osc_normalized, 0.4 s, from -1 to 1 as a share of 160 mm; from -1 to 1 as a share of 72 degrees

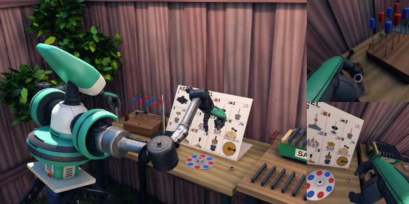R 541 -393 241, 4 16 -99, 97 -25 0, 41, tips 15 19 124, 23 75 126, 6 75 125, -10 40 66, -22 40 59. L 592 420 90, -4 -37 -93, -99 13 -1, 14, tips 15 -30 125, 24 -60 125, 6 -59 126, -10 -40 62, -21 -40 55. Base. Camera -529 -1230 888, 61 70 -36, 74 -67 -5

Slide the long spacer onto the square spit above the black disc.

[0.000, 0.000, 0.000, 0.000, 0.000, 0.000, 0.15, 0.000, 0.000, 0.000, 0.000, 0.000, 0.000, 0.000, 0.000, 0.000, 0.000, 0.000, 0.000, 0.000, 0.000, 0.000, 0.000, -0.013, 0.044, 0.000, 0.000, 0.000, 0.99, 0.000, 0.000, 0.000, 0.000, 0.000, 0.000, 0.000, 0.000, 0.000, 0.003, -0.005, -0.020, -0.004, -0.001, -0.014, 0.000, 0.000, 0.000]
